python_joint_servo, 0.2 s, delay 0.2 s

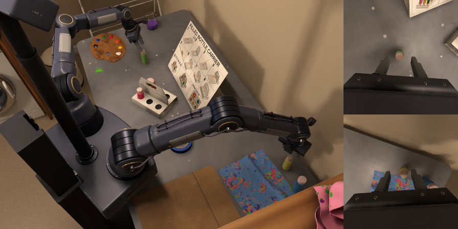R joints 32 55 -14 53 8 48 -44, 572 -564 134, 26 1 -97, 0 -100 -1, 51. L joints 48 66 54 61 -60 65 -50, 605 399 132, 16 -19 -97, -77 -64 0, 51. Torso joints 589. Base. Camera -164 -715 1250, 39 46 -80, 70 -71 -8
right.servo_j([0.553, 0.969, -0.248, 0.930, 0.134, 0.840, -0.762])
right.gripper.move(0.051)
left.servo_j([0.845, 1.156, 0.950, 1.058, -1.043, 1.135, -0.868])
left.gripper.move(0.051)
torso.move(0.589)
base.move(0.000, 0.000, 0.000)

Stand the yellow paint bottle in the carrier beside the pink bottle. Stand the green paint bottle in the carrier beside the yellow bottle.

right.servo_j([0.560, 0.981, -0.246, 0.904, 0.135, 0.847, -0.764])
